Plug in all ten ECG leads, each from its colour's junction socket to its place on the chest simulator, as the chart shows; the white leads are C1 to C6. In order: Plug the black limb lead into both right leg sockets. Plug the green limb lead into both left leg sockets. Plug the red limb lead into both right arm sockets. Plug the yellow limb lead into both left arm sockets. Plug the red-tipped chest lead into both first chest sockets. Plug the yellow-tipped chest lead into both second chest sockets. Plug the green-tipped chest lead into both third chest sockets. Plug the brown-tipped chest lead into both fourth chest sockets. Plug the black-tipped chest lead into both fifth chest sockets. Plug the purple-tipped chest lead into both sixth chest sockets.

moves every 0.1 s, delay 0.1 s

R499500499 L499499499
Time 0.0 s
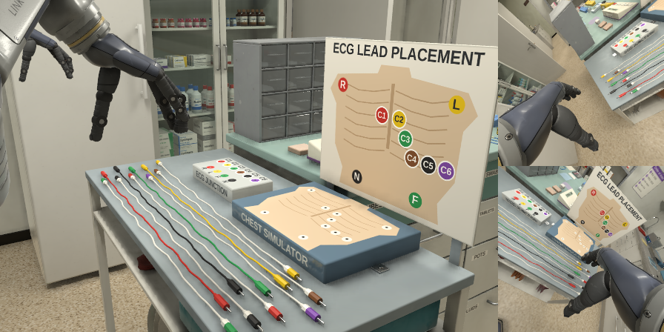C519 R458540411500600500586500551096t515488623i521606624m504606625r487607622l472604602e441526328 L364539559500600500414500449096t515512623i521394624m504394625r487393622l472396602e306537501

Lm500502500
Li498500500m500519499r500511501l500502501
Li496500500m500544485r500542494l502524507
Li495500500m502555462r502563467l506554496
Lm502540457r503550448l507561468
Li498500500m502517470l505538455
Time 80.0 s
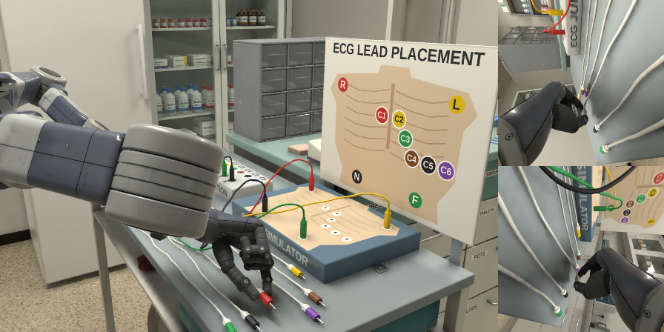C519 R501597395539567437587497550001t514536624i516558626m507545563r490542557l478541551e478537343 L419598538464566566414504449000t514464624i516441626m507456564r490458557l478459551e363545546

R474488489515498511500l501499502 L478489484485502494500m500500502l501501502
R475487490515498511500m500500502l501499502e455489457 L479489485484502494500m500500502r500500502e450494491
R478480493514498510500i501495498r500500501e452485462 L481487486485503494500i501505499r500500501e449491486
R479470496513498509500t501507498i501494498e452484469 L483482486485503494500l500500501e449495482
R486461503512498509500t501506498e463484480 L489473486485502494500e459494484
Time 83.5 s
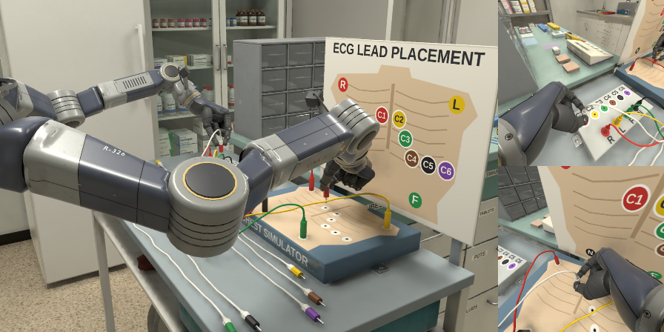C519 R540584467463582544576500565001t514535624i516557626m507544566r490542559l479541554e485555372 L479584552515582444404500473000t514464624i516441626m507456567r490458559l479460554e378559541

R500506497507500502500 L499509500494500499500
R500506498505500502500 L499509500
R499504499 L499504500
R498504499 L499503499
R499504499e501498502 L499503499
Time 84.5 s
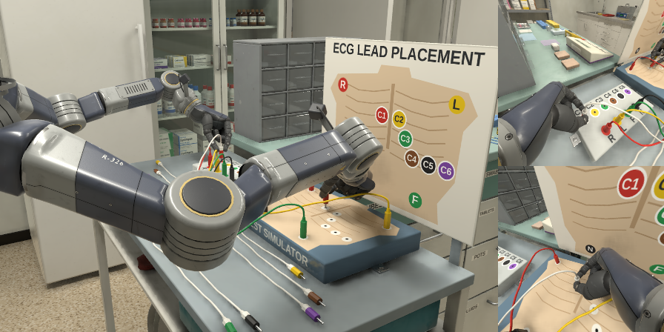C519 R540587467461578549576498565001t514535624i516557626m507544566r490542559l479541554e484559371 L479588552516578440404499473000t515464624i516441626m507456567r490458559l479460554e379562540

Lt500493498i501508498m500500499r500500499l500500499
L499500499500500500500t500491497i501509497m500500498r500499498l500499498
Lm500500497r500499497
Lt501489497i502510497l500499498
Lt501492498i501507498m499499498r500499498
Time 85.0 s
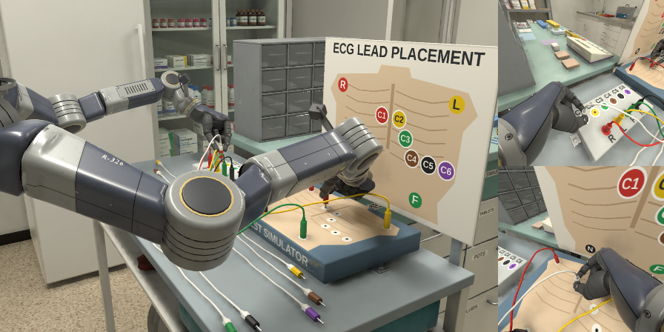C519 R540587467461578549576498565001t514535624i516557626m507544566r490542559l479541554e484559371 L479588552516578440404499473000t514464624i516442625m507456566r490458558l478459553e379562540

Rt501509498i501493498 Lt501488496i502511496
Ri501492498m500500499r500500499l500500499 L499501499t501485494i502515494
R499501500m500500498r500500498 L499502499t502483493i503517493m500500499
R499502500i501491497l500501498 L499503499
R499503500t500509497m500501498r500501498 L500503499t502482494i503516494
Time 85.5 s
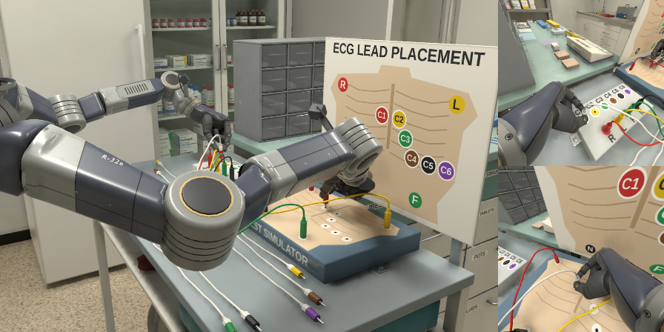C519 R540587467461578549576498565000t514536624i516557626m507544566r490542559l478541553e484559371 L479588552516578440404499473000t514463624i516443625m506455564r490457556l478458551e379562540

R500504500t501511496i502489496 L500504499t502483494
R500505500t501513496i502488496 L500505499
R499505500t501515495i503486495m500500499r500500499l500500499 L499505499
Rt501516495i503485494 L499503499
R499502499t501518494i503483493 L499503499
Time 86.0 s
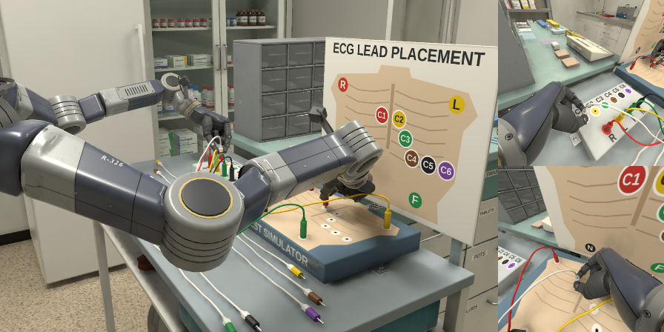C519 R540589467461577549576498565000t515536624i517557626m507545564r490543557l478542552e484560371 L479589552516578439404499473000t514463624i517442625m506455563r490457556l478458551e379563539

hold
R499502500i501483493
hold
hold
R499500500t501512496i500488495 L500501499t501488496i501512496
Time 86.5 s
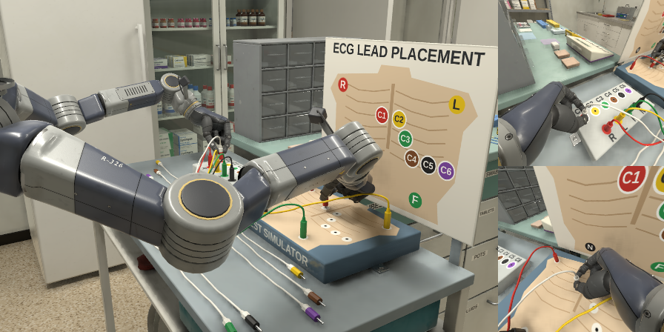C519 R540589467461577549576498565000t514536624i518557626m507545563r490543556l478541551e484560371 L479589552516578440404499473000t514463624i517442625m506455563r490457556l478458551e379563539

R499498500t500504499i500496499 L500498499t500496499i500503499e500495502
R499495501498500499500t500499500i501501500 L500495498502500500500t500501500i500499500
R498492501496501498500t501498500i501502500 L500491498503501500500t500502500i500498500
R497489502496502498500t501497500i501503500 L499488497504501500500t500502500
R497488501496502498500i500502500 L499487496505501500500
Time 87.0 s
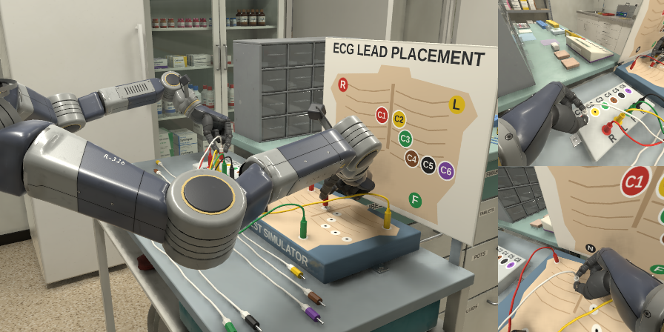C519 R540588467462580547577499564003t514534624i518559626m507545563r490543556l478541551e484558371 L480588552515579441403499474002t514465624i517440626m506455563r490457556l478458551e378561540

R498492500 L499492497
Ri499501500m500499504r500499504l500499501 Lt501501500m500499503r500502504l500501503
Ri498500500m500500506l501498505 Li499499500m500500505r500501504
Rm500500506r500497504l501499504 Lt501501500m500503506r500501503l501503504
Rm499500506r500499505l501499503 L499499499m500501506r500502504l501501504
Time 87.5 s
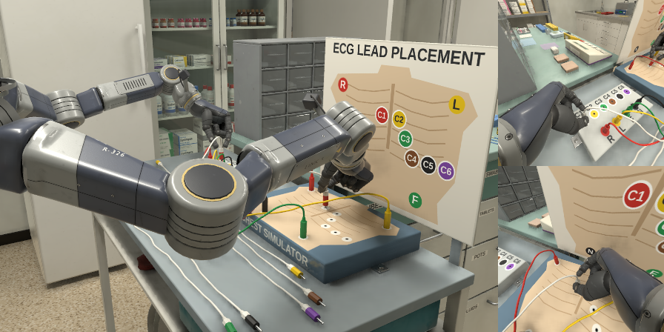C519 R539585468464582545578500563005t515533624i517561626m507544567r490542559l478540553e485555371 L480585551515582445403500475004t515466624i516440626m506455566r490458559l478459554e378560541

Ri499500499m500499504r500499505l500500502 Lm500499504r500502504l501501504
Rm500499504r500501503 Lm500499504
Rm500500502r500500502l500500502 Lr500500502l500500502
Rt500504500i500496500r500500502l501499503 Lt500496500i500505500m500501502r500499502
Rt500505500i500497501 L499499500l500500501
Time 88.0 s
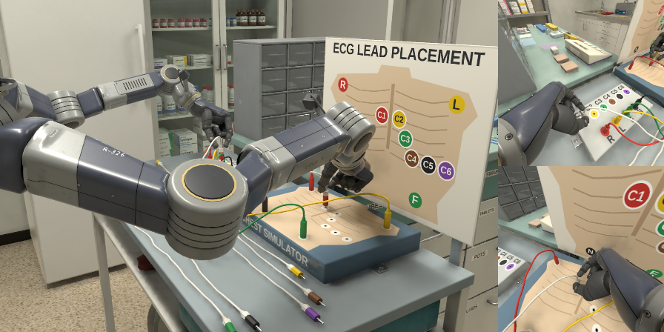C519 R539585468464582545578500563005t515533624i516561625m506544574r490540565l478539557e485555371 L480585551515582444403500475004t515467624i516439626m506456573r490460564l479461559e378560541

R498499500t500505500i500496500 L500499500t500497500i500503500r500500501
Rt500504499i500497499 Lt500495499i501506498
R499500500t501509497i502491497m500500498r500500498l500501499 Lt500499500i500501500
R499501499t500502499i500497499m500499500r500500499l500501500 L499500499t500495498i501506498
R499501499t501507498i501493498m500500499r500500498l500501499 L499501499t501490496i502511496m500500497r500500497l501500498
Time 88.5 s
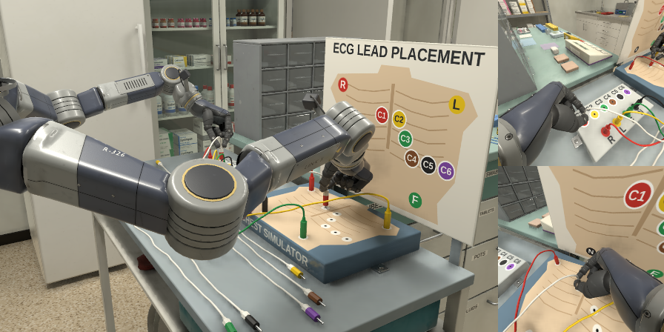C519 R539585468464582545578500563000t515539624i516556625m506544573r490540566l479539559e485555371 L480585552515582444403500475000t515463624i516444625m506456574r490460566l479461559e378559541

R499503499t501513495i502487495m500500497r500500497l500500497 L499503499t501487496i502514495
R499505499t502517493i503484493m500500497 L499505500i502513495m500500497r500500497l501500497
R500508498t502516494i503485494m500500497r500500497l501501498 L499508500t501486495i502514494m500500497r500500497l501500497
R501511498m500500497r500500497l501501498 L499511500t501488496i502513495m500500497r500500497
R500513499t501516494i502484494m500500497l501501498 L499513500t501490496i502511496m500500497r500500497l500500498
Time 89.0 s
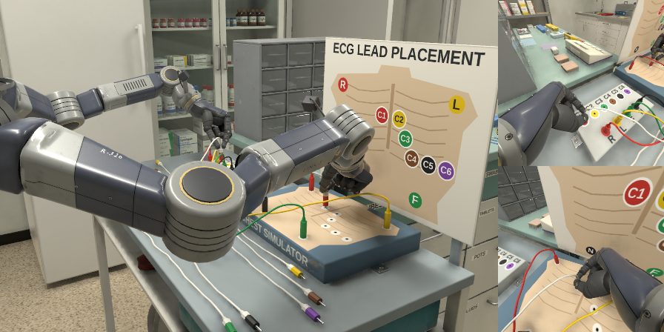C519 R539586467464582545578499563000t516539624i517555625m506544570r490540562l479540556e485556371 L480586552516582444403501475000t515461624i516446625m506456569r490460561l479461556e378560541

R500515500m500500497r500500497l500500498 L499515500t501491497i502510497m500500497r500500497l500500498
R500515500 L500515500t500492498i501509497m500500497l500500498
R500512500t500514495i503486494m500500497r500501497l500500498 L500513500i501509497m500500497r500499498l500499498
R499512499t499513496i502488495m500500497 Lt499493498i501508497m500500497
Rt499511496i502489496l500501498 Li501507498m500499498l500499499
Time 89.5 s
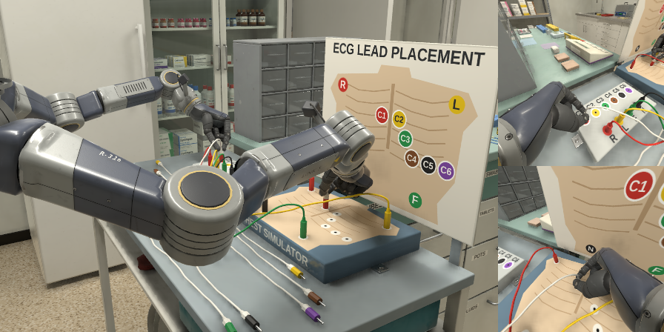C519 R539588468464581546578499563000t518539624i517554625m506544565r490541558l479540552e485558371 L480588552516581444403502475000t517462624i516446625m507456565r491460558l479460553e379561540

Ri501490496m500501498r499501499 Lt498495498i501505498r499498499l500499499
Rl500501499 Lt498496499i501504499m500500501r499498500l500499500
R499510499t498510496 L499510498m500500502l500500501
R499503499t498507498i501494498m500500502r500500502l500499501 L499504498t498498499i500501499m500501503r500500502l500500502
R500495499t497499500i499501500m500500504r500499504l500499503e502492499 L499496499t498502500i499497500m500500504r500501504l500501503
R503487494t498494501i499505501m500499509r500499508l501497506e503489498 L497488503t498505500i499494500m500500504r500503505l501501506
R504479489499500499500t498494500i499506500m500499505l501498507e502488496 L494480508501500501500t498505500i498494500r500501506
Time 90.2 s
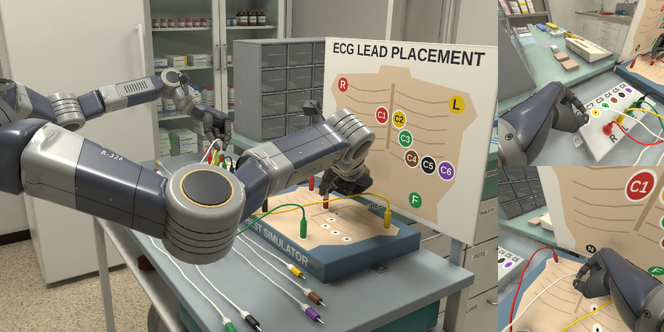C519 R539587468464582545578500563000t517538624i517555625m507545565r490541558l478541552e485556371 L480587552515582444403500475000t517463624i517445625m507456567r490458559l478460554e379561540

R502473486496498494500i499505500m500500503e503482494 L491475510507499502500i499496500m500502505r500501505l501501504
R499472485493496488500m500500502r500500502 L490473509513498504500r500500502
R494474485491495486500 L488474507515498506500m500501503r500500501l500500501
R489478484490495486500m500500502 L485476505515497506500m500499502e488476507
R485483482490495487500m500500502r500500501 L480482504516497506500e482478507
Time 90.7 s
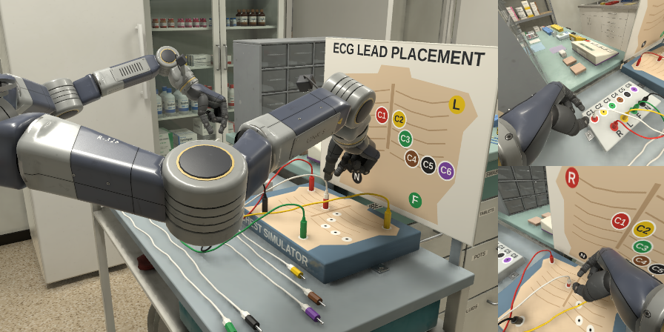C519 R540574460475590535574495567006t515532624i515561625m507544572r490540565l479539559e486547365 L475575558511590458404499472004t515468624i516439625m507458573r490460566l479461560e376551544

R482488479491495487500 L476487505516498506500
R480493477491495486500 L474492505515498505500
R480495477491495486500e492487476 L473495505515498505500
R480497477490495487500 L473497505516498506500
R480499477490495487500 L474498505516497506500
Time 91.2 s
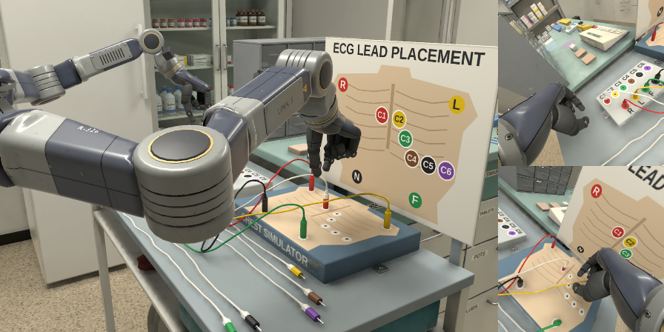C519 R532569448498599516566489575006t515532624i515562625m507544574r490540566l479539559e482540352 L462569562502599488406498467005t515468624i515439625m507457574r490460566l479461560e363543546

R480500477491495487500t500501500 L474499505515497506500e480487500
R480500477491495487500 L473500505515498506500
R480500477490495486500 L473500506516498506500
R480501477490495486500 L473501506516498506500
R480502477491495487500e485491480 L474504505515498506500
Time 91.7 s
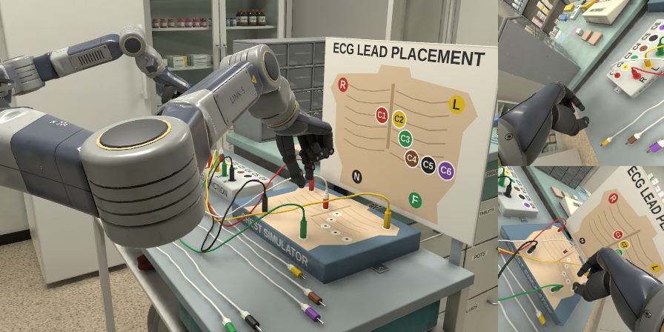C519 R522569435524597499555488583005t515533624i515562625m507544574r490540566l479539559e476535339 L447569567491598518408498462005t515468624i515439625m507457574r490460566l479461560e352537546

R480504478491495487500 L475507505515497506500
R482510479490495487500 L477512505516497506500
R484517481490495487500 L481519503516497506500
R487523486490495486500e493504494 L488524501515498506500e501502500
R490527492490496486500 L494527500515498506500e509503502
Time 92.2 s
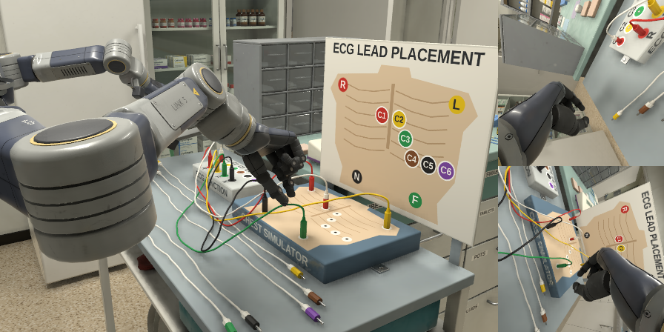C519 R513573423549586486544490589005t515533624i515562625m507544574r490540566l479539559e467533329 L434574571479587545410500456005t515468624i515439625m507457574r490460566l479461560e343535545

R494529497491495487500 L499529499516497506500
R497530500491495487500 L501530497516497506500
R498531502490495486500 L503529496516498506500
R497530503491495486500 L503529497515498506500
R498526503494497490500 L502526498511498504500
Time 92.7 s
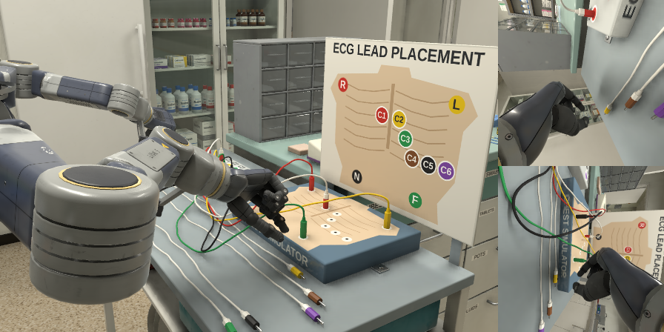C519 R511589421571567477533497594005t515533624i515562625m507544574r490540566l479539559e468543330 L433590571467566567412504453005t515468624i515439625m507457574r490460566l479461560e352541546

R499522502496498494500 L501520498506499502500e515511499
R500512501 L500511499e508505499
R499503500 Le502500500
hold
hold
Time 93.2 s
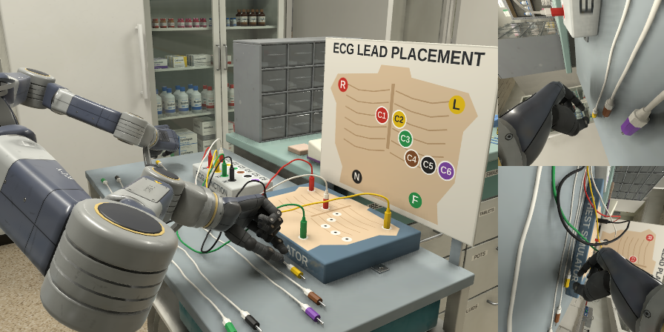C519 R511598422578557475530500595005t515533624i515562625m507544574r490540566l479539559e469552333 L434598571463557573412505452005t515468624i515439625m507457574r490460566l479461560e359545546

hold
R503504501
R506508502
R506511503
R505512503
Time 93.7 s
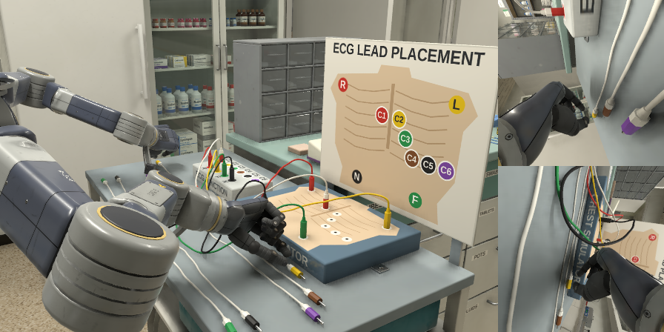C519 R513600423578557475530500595005t515533624i515562625m507544574r490540566l479539559e469553334 L434598571463558573412505452005t515468624i515439625m507457574r490460566l479461560e359545546

R503511502
R501508501500501500500
R498504500500507500500
R495501498500512500500
R493500499500512500500t501504499i501496499m500500499r500500499
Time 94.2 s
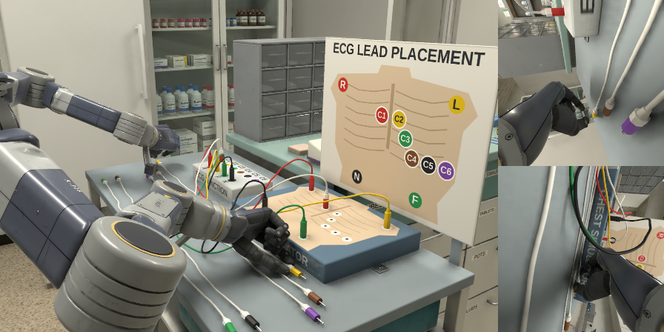C519 R514605424576558470537500593005t515533624i515562625m507544574r490540566l479539559e470558337 L434598571463558573412505452005t515468624i515439625m507457574r490460566l479461560e359545546

R493500499500511500500t501508498i501491498m500500497r500500497l501501498e507512517
R494500498500511500500t501510497i501490497l501500497e507510517
R495500498500511500500m500500497r500500497l501500497
R494500498500512500500t501504499i501496499m500500497r500500497l501500497
R493499498500513500500t500502500i500498500m500500497r500500497
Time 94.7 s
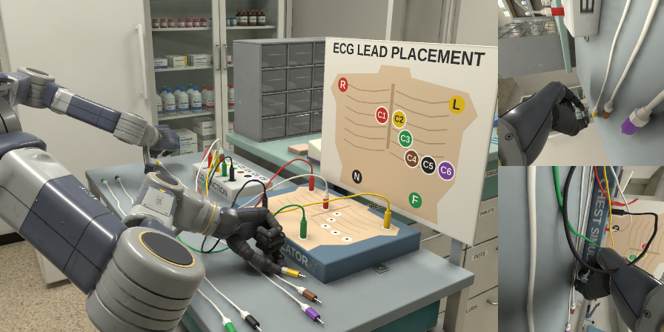C519 R511605422568558454556500583000t515539622i516556624m507544570r490540563l479539556e473565346 L434598571463558573412505452005t515468624i515439625m507457574r490460566l479461560e359545546

R495497499500508499500t501500500i500499500m500500497r500500497l500500498
R498493499t500500501m500500497r500501498l500501499
R499489499t500499500i500501500m500500499
R500488499t500499500m500500501r500501501l500501501
R500490500m500500503r500500502l500500502
